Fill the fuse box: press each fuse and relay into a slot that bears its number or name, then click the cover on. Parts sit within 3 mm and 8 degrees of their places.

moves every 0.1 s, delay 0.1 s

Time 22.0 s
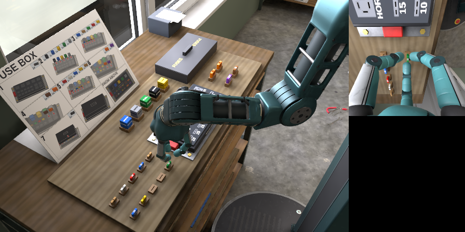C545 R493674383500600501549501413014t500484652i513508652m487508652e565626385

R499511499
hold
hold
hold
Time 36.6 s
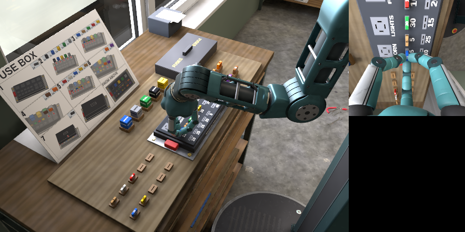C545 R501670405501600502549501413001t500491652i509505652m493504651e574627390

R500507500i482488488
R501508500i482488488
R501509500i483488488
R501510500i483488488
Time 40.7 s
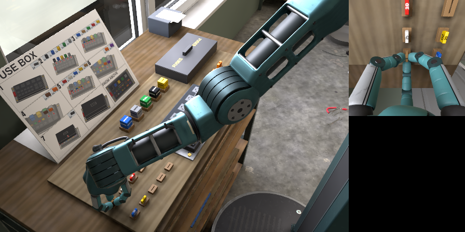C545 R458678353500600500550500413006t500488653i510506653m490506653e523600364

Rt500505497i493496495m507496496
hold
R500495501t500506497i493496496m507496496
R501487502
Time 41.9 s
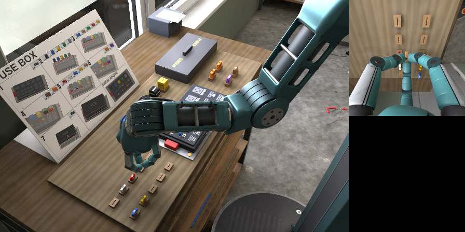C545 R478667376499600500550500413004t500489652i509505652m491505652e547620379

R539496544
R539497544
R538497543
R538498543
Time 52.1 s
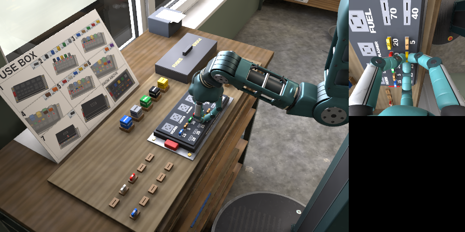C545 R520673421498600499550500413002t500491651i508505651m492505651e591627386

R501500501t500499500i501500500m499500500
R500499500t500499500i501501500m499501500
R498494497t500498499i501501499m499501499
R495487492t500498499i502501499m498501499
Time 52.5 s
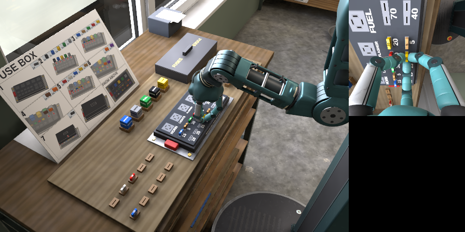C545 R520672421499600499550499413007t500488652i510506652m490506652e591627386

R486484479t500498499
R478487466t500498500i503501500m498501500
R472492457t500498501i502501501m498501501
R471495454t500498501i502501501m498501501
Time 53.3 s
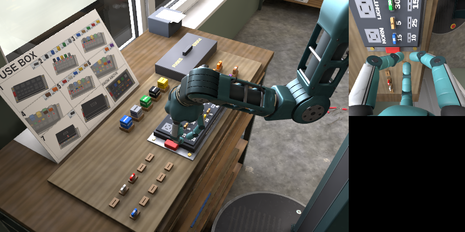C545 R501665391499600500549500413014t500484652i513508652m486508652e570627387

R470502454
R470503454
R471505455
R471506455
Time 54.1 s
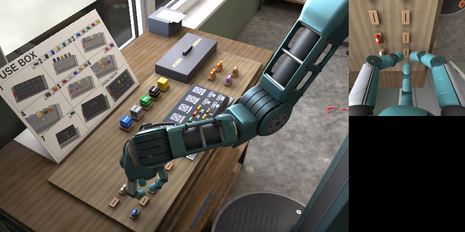C545 R476670352500600501549500413014t500484652i513508652m486508652e541614368

R487518480
R496515492
R501510500
hold
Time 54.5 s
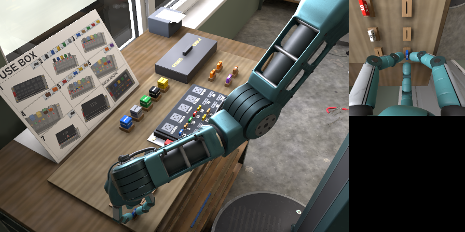C545 R472677345500600501549500413014t500484652i513508652m486508652e536610363

hold
hold
R499502499t500501500i499500500m501499500
R499503499t500503499i497498499m503498499
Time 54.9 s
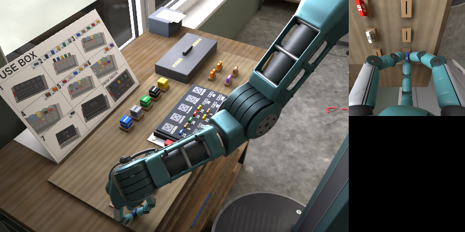C545 R472678345500600500549500413014t500484652i513508652m486508652e536610363

Rt500501500i499499500m501499500
Rt500504501i497498501m503498501
Rt500503501m503498501
R500500500t500504500i497498500m504498500
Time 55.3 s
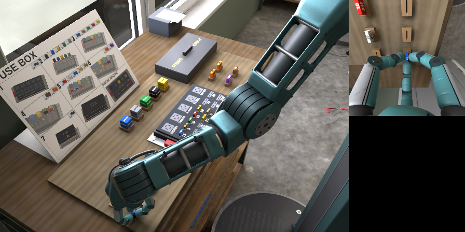C545 R471678345500600500549500413010t500486652i512507652m488507652e536610363

Rt500506500i495497500m505497500
Rt500503499i497498498m503498498
Rt500505497i493496496m507496496
R500499500t500506496i491495494m509495494
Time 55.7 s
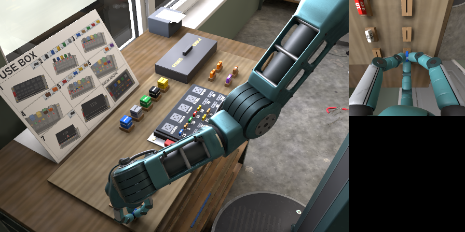C545 R471678345500600500549500413005t500490654i510506654m490506654e536610363

R501492501
R503484505
R511480517t500506497m507496496
R520480531
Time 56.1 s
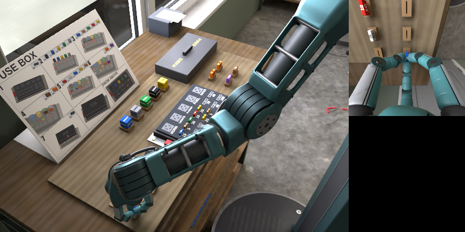C545 R472675346500600500549500413004t500490652i509505652m491505652e537611364

R526484541
R529487545
R530490547
R530492547
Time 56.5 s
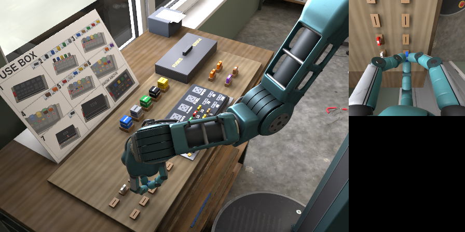C545 R483667363500600500549500413004t500490652i509505652m491505652e553622377

R530495547
R530496547
R530497546
R530498546
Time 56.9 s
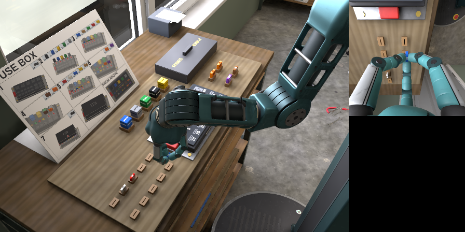C545 R494665381500600500549500413004t500490652i509505652m491505652e564626385

R530500547
R529501546
R529504545
R527508542
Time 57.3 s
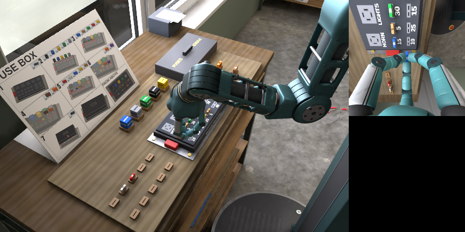C545 R508665403500600499549500413004t500490652i509505652m491505652e582627390

R520512531
R512513519
R505509508
hold
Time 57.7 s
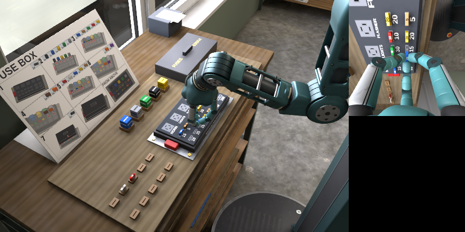C545 R516669415500600500549500413004t500490652i509505652m491505652e588627389

hold
hold
R501503500500500501500t500508495i490494494m509495494
R502506500500499501500t500513493i485490490m515491490
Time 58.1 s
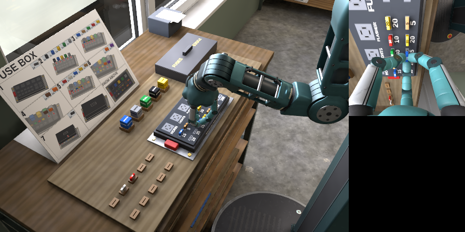C545 R516670415500600500549500413004t500490652i509505652m491505652e589627388

R502507500500499501500t500514492i482489488m517490488
R501508500i482489488
R500509500
R500510500i483489488
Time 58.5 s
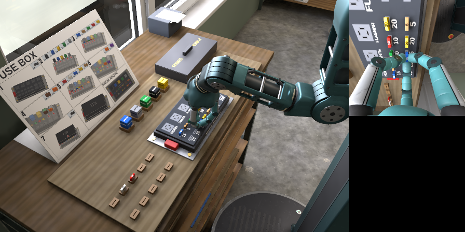C545 R516671415498600500550501414002t500491651i508505652m492505651e590627388

hold
hold
hold
R501503500t500507496i491494495m509495495
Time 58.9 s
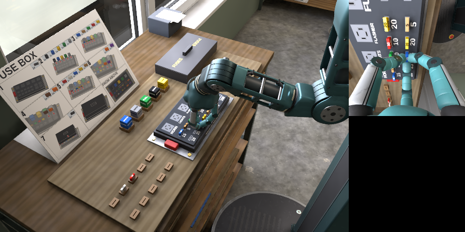C545 R516673415498600501550501414002t500491651i508505651m492505651e590627388

R501500500t500501500i499500500m501500500
Rt500499500i501500500m499500500
R500499500t500499500i501501500m499501500
R498493498t500498499i501501499m498501499
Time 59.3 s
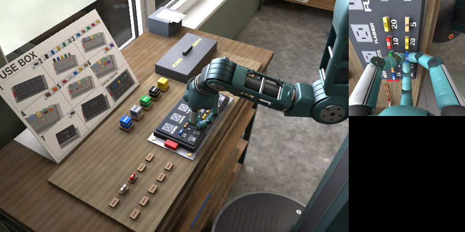C545 R516672415499600500550501414005t500489652i510506652m491505652e590627388

R494486494t500498499i502501499m498501499
R483484484t500498499
R472487473t500497501i502501501m498501501
R465491466i502501501m498501501
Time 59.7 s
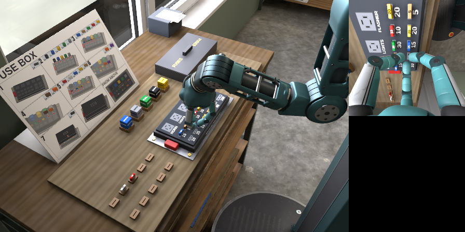C545 R512667410498600500550501413010t500487651i512507651m489506651e586627389

R462495464t500498501i502501501m498501501
R462498463499500499500m498501501
R462499463
R463501464
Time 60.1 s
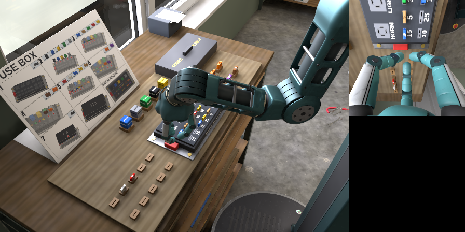C545 R496665395499600500550500413014t500484652i513508652m487508652e570627389

R463503464
R463504464
R462506464500500500500
R463508464
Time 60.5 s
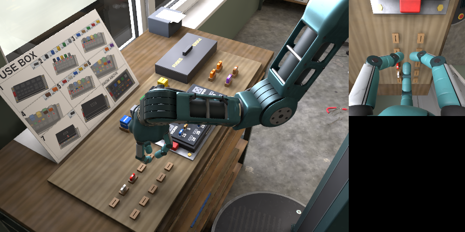C545 R480667379500600500550500413015t500484652i513508652m486508652e554623383

R464510465
R468514468
R473518474
R485518485
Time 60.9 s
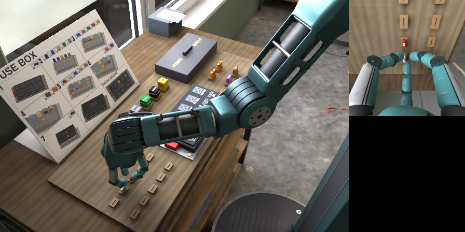C545 R466672365500600501550500413015t500484652i514508652m486508652e538614374

R495515495
R500509500
hold
hold
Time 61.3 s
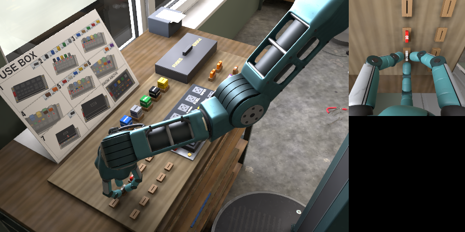C545 R463677362500600500550500413015t500484652i514508652m486508652e533610371

R500503500500501500500
R500505500t500503499i496498498m505497498
Rt500501500i499499500m501499500
Rt500503499i497498499m504498498
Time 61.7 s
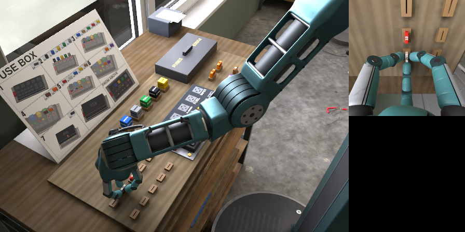C545 R463678362500600500549500413011t500485652i512507651m488507652e532610371

Rt500501501i500500501m500500501
Rt500504501i497498501m503498501
hold
Rt500505500i496498500m504498500
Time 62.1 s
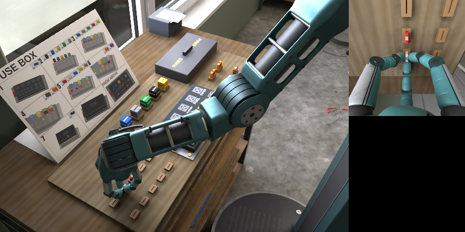C545 R463678362500600500549500413007t500488653i511506652m490506653e532610371

Rt500502499i498499499m502499499
Rt500505497i494497496m506497496
R500499500t500507496i491495494m509495494
R501492501
R503484503i492496496
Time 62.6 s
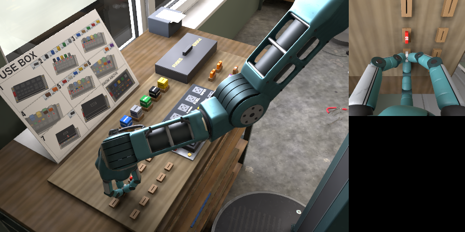C545 R463678362500600500549500413004t500490653i509505652m491505652e532610371

R513480513m507496496
R525481523
R534485530
R537488534
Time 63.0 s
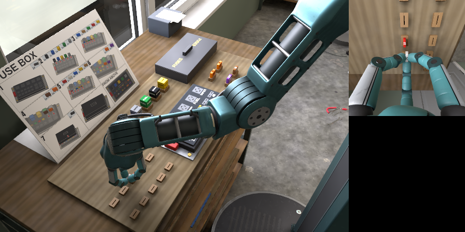C545 R468671367500600500549500413004t500490652i509505652m491505652e539615375

R538492536
R539494536
R539496536
R539497536
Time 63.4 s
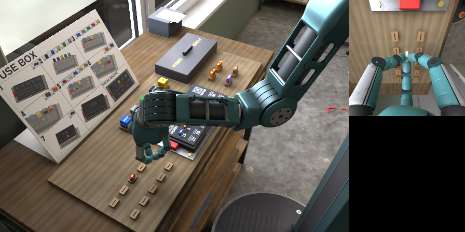C545 R484667382499600500549500413004t500490652i509505652m491505652e555623383

R539499536
R539501535
R537503534
R535505532
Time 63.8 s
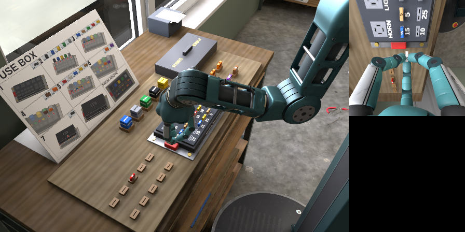C545 R500666397499600500549500413004t500490652i509505652m491505652e572627389

R526508524
R516509515
R507507507
R502503502
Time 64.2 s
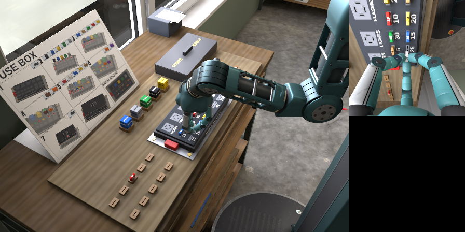C545 R512669408500600500549500413004t500490652i509505652m491505652e585627390

hold
hold
R501501500t500511494i488492492m512493493
R502502501500500501500t500515491i483489488m517490489
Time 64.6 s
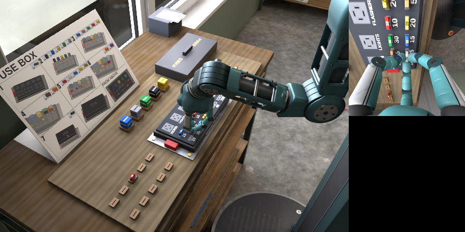C545 R512670408500600500549500413004t500490652i509505652m491505652e585627390

R502504501i482489488
R500505500
R499506500
R500507500
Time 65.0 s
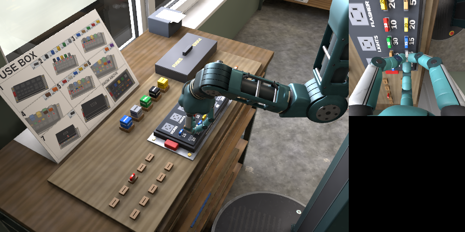C545 R513671408499600500549501413002t500491652i509505651m492504651e587627390

R500509500499500500500i483490489
R500511500
R501511500t500514493m517490489
hold
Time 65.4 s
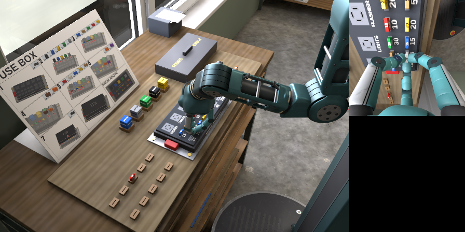C545 R512672408498600500550501413001t500491651i508505650m493504651e587627389

hold
R502512499
R502512500
hold
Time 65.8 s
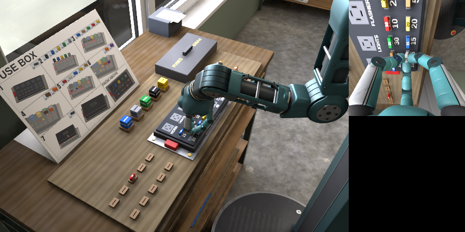C545 R512672408498600500550501413001t500490652i508504650m493504651e587627389

hold
R503505500t500507496i491495495m509495495
R503501500t500499500i499500500m501500500
R502500501i501500500m499500500
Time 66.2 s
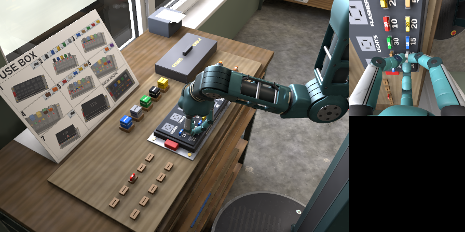C545 R512673408498600500550501413002t500490652i508505651m493504651e587627389

R501499501t500499500i501501500m499501500
R501496501t500499499i501501499m498501499
R501493500t500498499i502501499m498501499
R500490500t500498499i502501499m498501499
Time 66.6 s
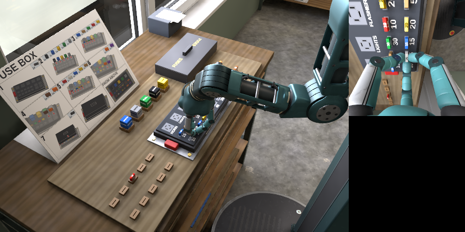C545 R513671408499600500549500413007t500488652i510506651m490506652e587627389

R500489500500501500500t500498501i501500502m501500501
R499493501500506500500t500498501
R499497501500512500500t500498501i499499502m502499501
R499500502500517499500i496498500m504498500
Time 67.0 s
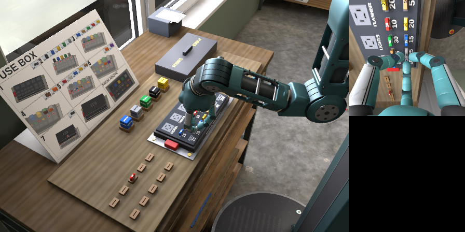C545 R513668409498600500544500410010t500485652i512507652m490506652e585627390

R499500502500519499500i495497500m504498500
R499500503500520499500m504498500
R500500502500520499500i495497500m504498500
R499500502500518499500t500504498i494497497m505497497
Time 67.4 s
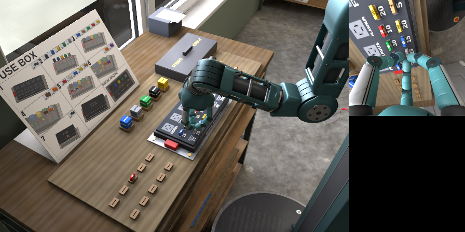C545 R513668409499600500521500402005t500484652i508505653m493504653e581627390

R500500501500515499500t500514493i483490488m517490488
R500500501500509500500t500504500i497498499m503498499
hold
Rt500500503i498499500m501499500
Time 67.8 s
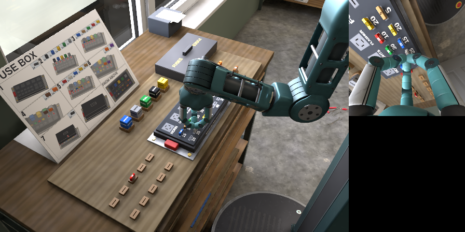C545 R512668410499600500500500400000t500490651i507504653m494504653e576627390

R500500500500500499500t500503501
Rt500504500
Rt500506500
Rt500504498i493496496m506496496
